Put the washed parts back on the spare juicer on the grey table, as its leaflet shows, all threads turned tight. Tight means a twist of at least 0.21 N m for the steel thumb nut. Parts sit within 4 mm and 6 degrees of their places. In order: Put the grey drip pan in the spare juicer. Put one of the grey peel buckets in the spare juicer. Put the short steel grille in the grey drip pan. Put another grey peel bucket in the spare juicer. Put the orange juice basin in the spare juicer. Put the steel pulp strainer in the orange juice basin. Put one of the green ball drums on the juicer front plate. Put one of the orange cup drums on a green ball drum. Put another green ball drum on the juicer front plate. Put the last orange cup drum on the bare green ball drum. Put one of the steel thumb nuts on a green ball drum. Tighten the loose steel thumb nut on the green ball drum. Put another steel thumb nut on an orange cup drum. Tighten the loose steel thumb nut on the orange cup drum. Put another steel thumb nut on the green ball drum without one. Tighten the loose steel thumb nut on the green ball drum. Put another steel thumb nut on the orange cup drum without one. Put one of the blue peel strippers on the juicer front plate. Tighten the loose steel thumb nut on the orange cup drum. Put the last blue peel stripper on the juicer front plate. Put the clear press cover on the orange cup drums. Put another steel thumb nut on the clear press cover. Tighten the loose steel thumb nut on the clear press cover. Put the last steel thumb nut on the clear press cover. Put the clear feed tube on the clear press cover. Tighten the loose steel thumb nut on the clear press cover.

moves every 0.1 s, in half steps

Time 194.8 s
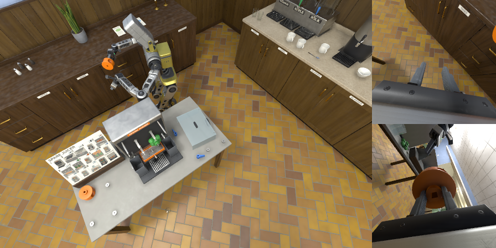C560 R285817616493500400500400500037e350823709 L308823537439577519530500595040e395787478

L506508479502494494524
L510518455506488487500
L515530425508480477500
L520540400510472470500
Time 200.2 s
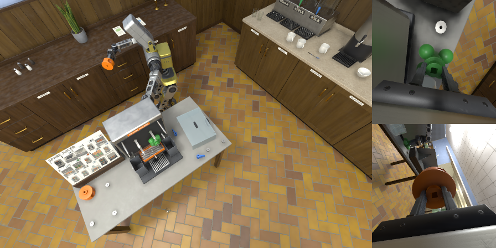C560 R285817616493500400500400500037e350823709 L344868440500600500441500581037e405796475

L460468553503534505500e496484499
L439498578504550507500e481494503
L425520598506562510500
L424528608505566512500
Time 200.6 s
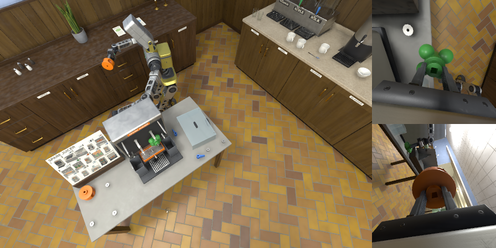C560 R285817616493500400500400500037e349823709 L332867456495600504473495596037e402795476

L429526615506566516500
L436522619505564518500
L443518623507562519500e470514512
L448514627509562521500e472512513
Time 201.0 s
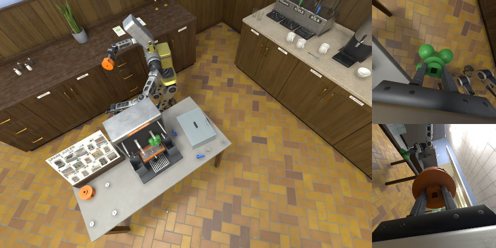C560 R285817616493500400500400500037e350823709 L317872482486598513523491597037e395799478

L452510630508562525500e473516513
L457502631508560529500e476518512
L465494634510558532500
L471486635509556534500
